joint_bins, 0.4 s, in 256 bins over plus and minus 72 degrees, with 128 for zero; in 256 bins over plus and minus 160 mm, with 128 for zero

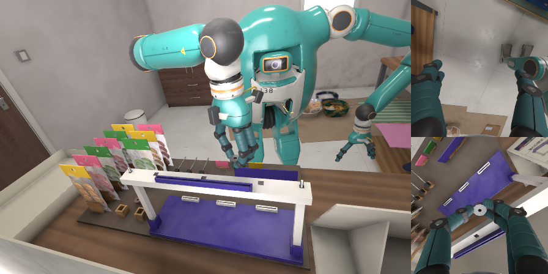R joints 97 56 -71 81 97 -94 10, 541 -205 1014, -1 0 -100, 81 59 -1, 16, tips 0 -18 146, 12 13 146, -12 16 147. L joints 26 75 -91 116 -161 42 -7, 117 364 589, 0 0 -100, -1 -100 0, 126, tips 0 75 145, 12 -74 147, -12 -74 147. Torso joints 472. Base. Camera 909 -218 1298, -85 -10 -52, -1 98 -18

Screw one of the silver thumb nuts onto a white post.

140 99 124 87 128 124 144 2 128 129 127 128 128 128 128 127 128 128 128 128 128 128 128 128 255 128 128 128 128 128 128 128 128 128 129 128 128 128
